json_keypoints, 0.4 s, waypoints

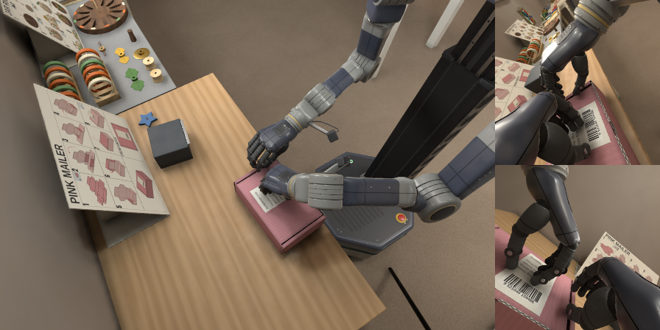R 518 -101 94, 52 6 -85, 84 9 53, 19, tips 15 32 124, 21 65 125, 4 65 126, -12 66 121, -28 68 109. L 511 -10 88, 3 -1 -100, -19 98 -1, 26, tips 14 -25 125, 21 -66 125, 4 -66 125, -12 -67 122, -28 -69 110. Base. Camera 728 247 832, -21 -44 -87, -87 50 -5
{"right": {"points": [455.0, -107.9, 196.4, 501.5, -102.4, 84.3, 534.0, -98.8, 104.6], "thumb": [15.2, 31.6, 123.9], "index": [21.1, 65.1, 125.4], "middle": [4.2, 65.2, 125.6], "ring": [-12.0, 65.6, 121.4], "little": [-27.8, 67.9, 109.3]}, "left": {"points": [508.1, -8.8, 207.9, 506.9, 12.6, 87.7, 515.4, -32.4, 88.3], "thumb": [14.3, -24.9, 124.8], "index": [20.8, -65.7, 125.1], "middle": [4.3, -65.7, 125.3], "ring": [-12.0, -66.7, 121.9], "little": [-27.7, -68.8, 109.5]}, "base": [0.0, 0.0, 0.000]}

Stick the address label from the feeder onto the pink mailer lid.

{"right": {"points": [456.9, -108.0, 188.8, 496.2, -103.8, 72.4, 541.6, -98.7, 100.2], "thumb": [13.9, 16.2, 125.9], "index": [21.1, 64.9, 125.4], "middle": [4.2, 64.8, 125.6], "ring": [-12.0, 65.8, 121.5], "little": [-27.8, 68.0, 109.4]}, "left": {"points": [490.2, -26.6, 198.0, 486.4, -4.3, 78.0, 494.5, -48.7, 78.0], "thumb": [19.2, -28.5, 123.8], "index": [21.0, -66.6, 125.4], "middle": [4.3, -68.7, 127.3], "ring": [-12.0, -66.9, 121.9], "little": [-27.8, -68.9, 109.5]}, "base": [-0.1, 0.0, 0.000]}
